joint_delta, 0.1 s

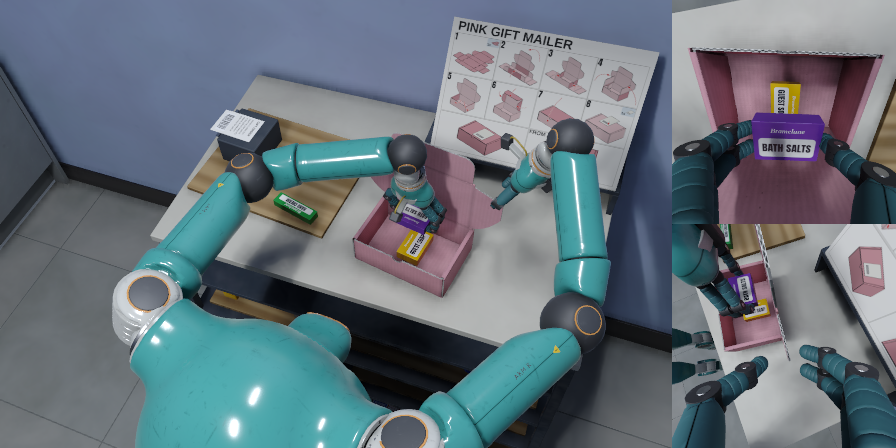R joints 86 43 -42 60 91 -95 46, 601 -140 1078, 7 40 -91, 98 -19 -1, 34, tips 0 -26 145, 12 25 147, -12 25 147. L joints 88 29 -61 76 73 -94 -28, 544 21 976, 17 0 -99, 2 100 0, 65, tips 0 44 145, 12 -38 146, -12 -37 146. Torso joints 485. Base. Camera -239 -371 2129, 47 37 -80, 52 -85 -8

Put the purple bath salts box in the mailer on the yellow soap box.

R500500500500500500500501t500501500i500501500m500500500 L485497494501489513500485t500484498i500513498m500514498 B500500500
